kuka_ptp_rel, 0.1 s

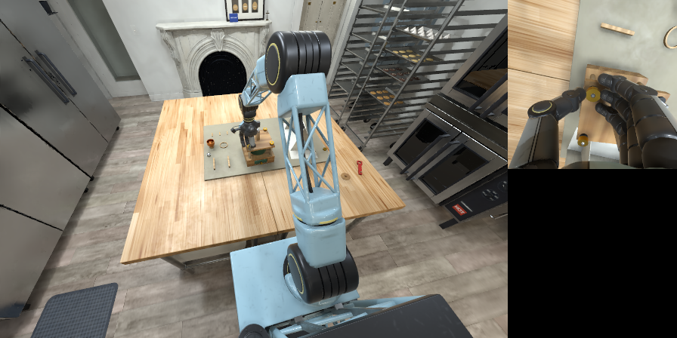R joints 0 38 5 95 -4 47 -2, 768 44 1091, 0 1 -100, 99 14 0, 23, tips 0 -23 176, 30 18 178, 0 24 178, -30 17 178. Torso joints 645. Base. Camera 14 186 1792, 62 -14 -77, -22 -98 0

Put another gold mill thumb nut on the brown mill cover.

PTP_REL {A1 -1.60, A2 0.00, A3 -2.40, A4 0.02, A5 2.46, A6 -0.05, A7 8.60}
GRIP(8.2)
